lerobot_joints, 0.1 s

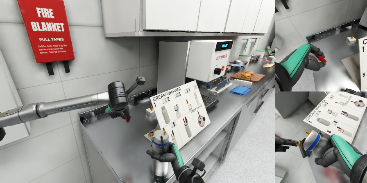R joints 19 18 -42 95 -142 7 -105, 514 92 115, 16 99 -4, 99 -16 3, 35, tips 16 14 124, 21 68 124, 4 60 123, -13 66 120, -27 80 109. L joints 89 55 -83 112 -134 90 -60, 554 221 212, 36 -22 -91, -56 -83 -2, 10, tips 15 -34 124, 24 -59 126, 6 -59 125, -10 -42 56, -22 -42 51. Torso joints 340. Base. Camera 107 28 534, 88 28 -39, 29 -96 -1
{"right_j1.pos": 19.5, "right_j2.pos": 18.4, "right_j3.pos": -42.3, "right_j4.pos": 95.5, "right_j5.pos": -142.4, "right_j6.pos": 7.1, "right_j7.pos": -105.1, "right_grip.pos": 37, "right_thumb_x.pos": 15.8, "right_thumb_y.pos": 14.3, "right_thumb_z.pos": 123.7, "right_index_x.pos": 20.9, "right_index_y.pos": 68.5, "right_index_z.pos": 124.2, "right_middle_x.pos": 4.1, "right_middle_y.pos": 60.2, "right_middle_z.pos": 123.0, "right_ring_x.pos": -12.6, "right_ring_y.pos": 65.7, "right_ring_z.pos": 120.5, "right_little_x.pos": -27.4, "right_little_y.pos": 80.1, "right_little_z.pos": 108.6, "left_j1.pos": 89.1, "left_j2.pos": 54.8, "left_j3.pos": -83.4, "left_j4.pos": 112.1, "left_j5.pos": -134.4, "left_j6.pos": 89.6, "left_j7.pos": -60.1, "left_grip.pos": 10, "left_thumb_x.pos": 14.9, "left_thumb_y.pos": -34.3, "left_thumb_z.pos": 124.5, "left_index_x.pos": 24.0, "left_index_y.pos": -58.7, "left_index_z.pos": 125.7, "left_middle_x.pos": 5.6, "left_middle_y.pos": -59.3, "left_middle_z.pos": 124.9, "left_ring_x.pos": -10.4, "left_ring_y.pos": -42.2, "left_ring_z.pos": 56.0, "left_little_x.pos": -22.0, "left_little_y.pos": -41.7, "left_little_z.pos": 50.7, "t1.pos": 340.2, "forward.pos": 0.0, "left.pos": 0.0, "turn_left.pos": 0.0}

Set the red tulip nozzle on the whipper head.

{"right_j1.pos": 19.5, "right_j2.pos": 18.3, "right_j3.pos": -42.4, "right_j4.pos": 95.3, "right_j5.pos": -142.5, "right_j6.pos": 7.0, "right_j7.pos": -105.1, "right_grip.pos": 21, "right_thumb_x.pos": 15.3, "right_thumb_y.pos": 26.6, "right_thumb_z.pos": 123.2, "right_index_x.pos": 20.6, "right_index_y.pos": 60.0, "right_index_z.pos": 122.9, "right_middle_x.pos": 4.1, "right_middle_y.pos": 60.1, "right_middle_z.pos": 123.5, "right_ring_x.pos": -12.7, "right_ring_y.pos": 65.5, "right_ring_z.pos": 120.4, "right_little_x.pos": -27.1, "right_little_y.pos": 77.5, "right_little_z.pos": 109.3, "left_j1.pos": 91.8, "left_j2.pos": 47.3, "left_j3.pos": -81.1, "left_j4.pos": 111.3, "left_j5.pos": -129.1, "left_j6.pos": 96.2, "left_j7.pos": -56.7, "left_grip.pos": 0, "left_thumb_x.pos": 16.9, "left_thumb_y.pos": -46.5, "left_thumb_z.pos": 120.7, "left_index_x.pos": 22.4, "left_index_y.pos": -51.2, "left_index_z.pos": 123.4, "left_middle_x.pos": 5.5, "left_middle_y.pos": -54.7, "left_middle_z.pos": 123.1, "left_ring_x.pos": -10.7, "left_ring_y.pos": -42.4, "left_ring_z.pos": 55.8, "left_little_x.pos": -21.4, "left_little_y.pos": -41.2, "left_little_z.pos": 51.0, "t1.pos": 340.7, "forward.pos": 0.1, "left.pos": 0.0, "turn_left.pos": 0.0}
